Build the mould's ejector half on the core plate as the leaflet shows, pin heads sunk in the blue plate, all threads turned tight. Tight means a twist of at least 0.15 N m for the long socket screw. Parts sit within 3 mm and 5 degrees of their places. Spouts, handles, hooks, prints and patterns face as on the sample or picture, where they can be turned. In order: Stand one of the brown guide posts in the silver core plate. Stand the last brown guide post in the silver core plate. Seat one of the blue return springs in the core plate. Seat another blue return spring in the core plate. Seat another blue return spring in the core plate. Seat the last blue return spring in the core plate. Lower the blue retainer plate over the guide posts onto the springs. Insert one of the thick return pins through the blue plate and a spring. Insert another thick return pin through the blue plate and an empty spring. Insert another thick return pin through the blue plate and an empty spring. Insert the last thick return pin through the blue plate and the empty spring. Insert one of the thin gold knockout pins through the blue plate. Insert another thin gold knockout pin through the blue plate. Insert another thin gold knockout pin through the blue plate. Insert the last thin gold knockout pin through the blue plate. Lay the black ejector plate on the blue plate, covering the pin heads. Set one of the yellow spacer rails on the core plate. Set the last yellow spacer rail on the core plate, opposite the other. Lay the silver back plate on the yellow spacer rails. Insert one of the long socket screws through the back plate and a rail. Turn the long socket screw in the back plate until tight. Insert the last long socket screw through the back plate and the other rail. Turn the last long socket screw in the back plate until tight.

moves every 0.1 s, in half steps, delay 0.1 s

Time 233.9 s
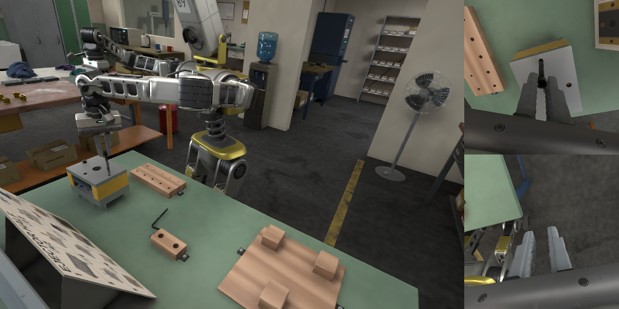C529 R362579514500600500418500558017e374555578 L409600414500600500414500449012e479541398

L501516503
L501520503
L500518500
L501518498
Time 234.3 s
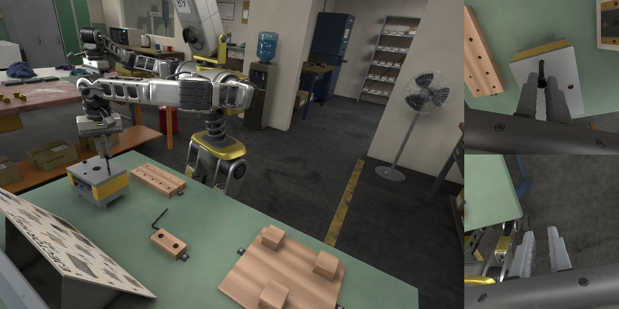C529 R362579514500600500418500558017e374555578 L409603414500600500414500449012e479543397

L500518500
hold
hold
L500500500
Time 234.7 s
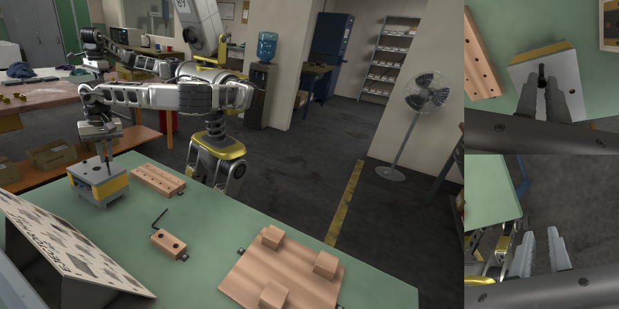C529 R362579514500600500418500558017e374555578 L409606414500600500414500449012e479544397

hold
L500502500
L500516500
L500534500
L500546500
L500548500e496516500
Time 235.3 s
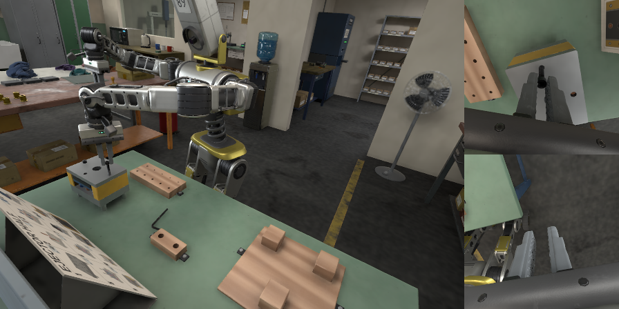C529 R362579514500600500418500558017e374555578 L409610414500600500414500449012e478547397

L500536500
L500522500
L500512500
hold
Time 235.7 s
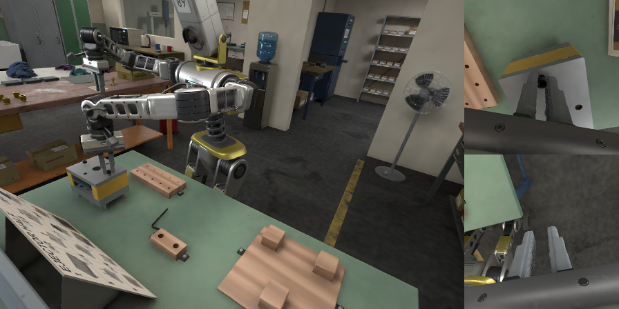C529 R362579514500600500418500558017e374555578 L408617414499600500414500449012e478549397

hold
L500500500500546500500
L500500500500594500500
L500500500500614500500e500502500
